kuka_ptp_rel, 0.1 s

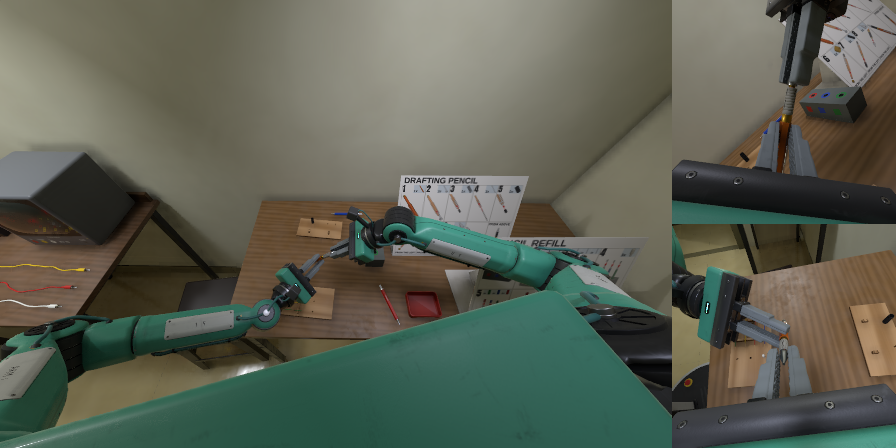R joints 29 51 -52 126 -117 52 163, 458 -98 186, 24 68 -69, 96 -29 5, 10. L joints 46 35 -102 112 -62 -39 -110, 468 -46 142, 64 -77 -9, -62 -44 -65, 12. Torso joints 740. Camera 128 -19 744, 60 -15 -78, -24 -97 0

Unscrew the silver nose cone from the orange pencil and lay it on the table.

R: PTP_REL {A1 0.64, A2 0.41, A3 -0.87, A4 -0.01, A5 0.09, A6 -0.74, A7 -5.18}
R: GRIP(0.0)
L: GRIP(0.0)
